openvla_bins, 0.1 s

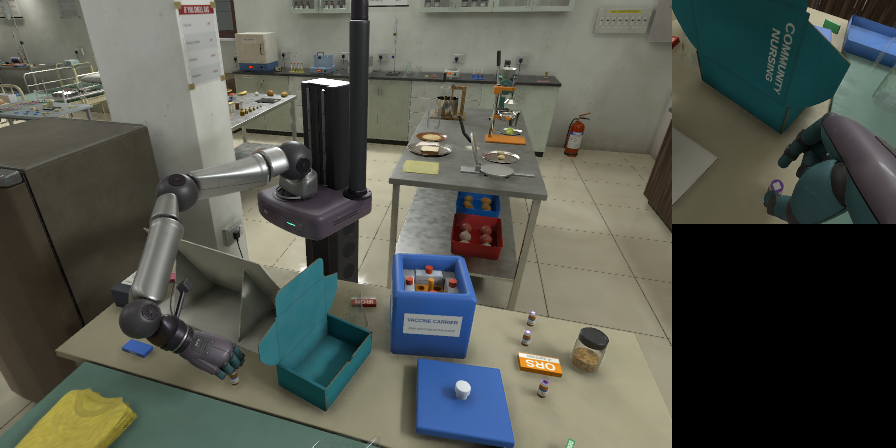R -244 315 942, 13 62 78, 96 12 -25, 15, tips 15 26 124, 15 68 125, 6 43 74, -10 40 66, -22 39 60. Base. Camera 793, -1 -88 -47

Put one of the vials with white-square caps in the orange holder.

128 128 128 128 128 128 40 128 128 128 128 128 128 128 128 128 128 128 128 128 128 128 128 128 128
